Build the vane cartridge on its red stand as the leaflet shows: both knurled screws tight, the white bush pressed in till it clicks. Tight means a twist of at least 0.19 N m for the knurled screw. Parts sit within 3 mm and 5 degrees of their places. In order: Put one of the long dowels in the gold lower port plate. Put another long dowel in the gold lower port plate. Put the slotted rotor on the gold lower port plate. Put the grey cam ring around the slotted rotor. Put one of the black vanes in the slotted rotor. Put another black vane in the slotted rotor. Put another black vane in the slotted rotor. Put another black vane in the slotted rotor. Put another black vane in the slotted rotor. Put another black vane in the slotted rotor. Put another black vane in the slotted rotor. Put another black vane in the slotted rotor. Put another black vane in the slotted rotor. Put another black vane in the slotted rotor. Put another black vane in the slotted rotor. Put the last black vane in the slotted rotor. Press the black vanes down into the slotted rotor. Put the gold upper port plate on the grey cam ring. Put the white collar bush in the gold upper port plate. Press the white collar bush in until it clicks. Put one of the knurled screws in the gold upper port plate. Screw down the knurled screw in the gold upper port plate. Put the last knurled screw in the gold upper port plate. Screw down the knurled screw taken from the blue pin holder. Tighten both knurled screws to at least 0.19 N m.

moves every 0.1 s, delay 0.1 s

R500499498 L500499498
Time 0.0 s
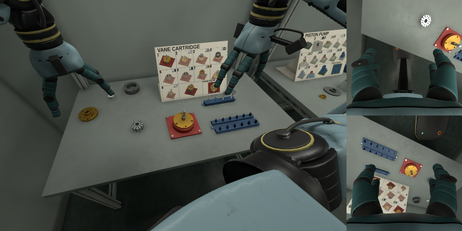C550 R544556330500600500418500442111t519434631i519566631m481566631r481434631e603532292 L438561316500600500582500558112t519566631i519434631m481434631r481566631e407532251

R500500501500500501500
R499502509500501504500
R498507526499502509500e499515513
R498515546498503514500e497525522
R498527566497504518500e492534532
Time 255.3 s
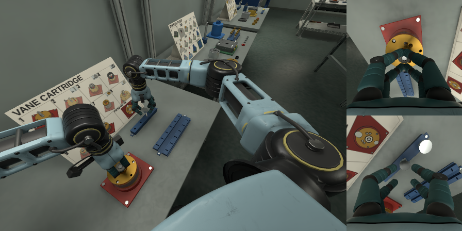C550 R464621361500600500596500527028t518478631i519522631m481522631r481478631e535561334 L453612289500600500427500569000t519503630i519493631m481495631r481505631e393551241

R501510498 L448498471i500485501
L438502465
L433504462
L431505461
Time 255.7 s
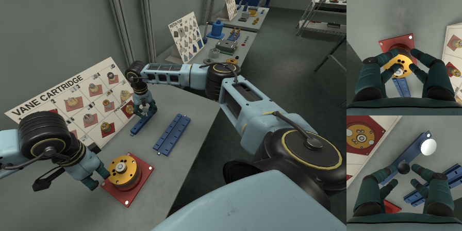C550 R464627361500600500596500527028t518478631i519522631m481522631r481478631e535562334 L437609281500600501427500569025t519521631i519480631m481480631r481520631e384550225

L430505460m500499500
L430505460
L431505461
L433505462
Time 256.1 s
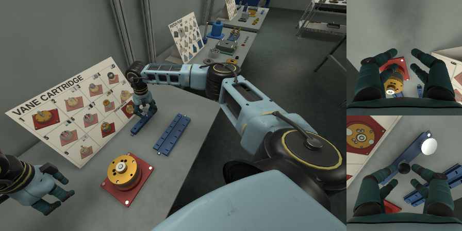C550 R464627361500600500596500527028t518478631i519522631m481522631r481478631e536562334 L414611268501600501427500569027t519522631i519478631m481479631r481522631e378552200

L440505466
L449504471
L462503478
L473502484
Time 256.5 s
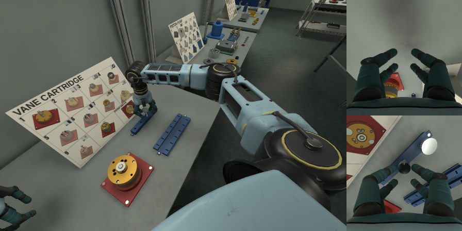C550 R464627361500600500596500527028t518478631i519522631m481522631r481478631e536562334 L395613258501600501427500569027t519522631i519478631m481478631r481522631e381553181

L485501491
L493500495
hold
hold
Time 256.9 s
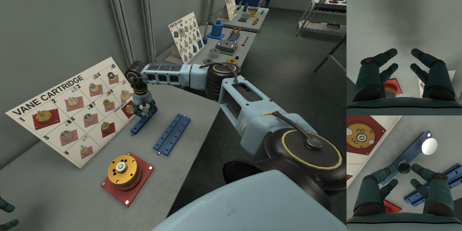C550 R464627361500600500596500527028t518478631i519522631m481522631r481478631e536562334 L386614253500600500427500569027t519522631i519478631m481478631r481522631e382554176

L501499500
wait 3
L502499501
hold
hold
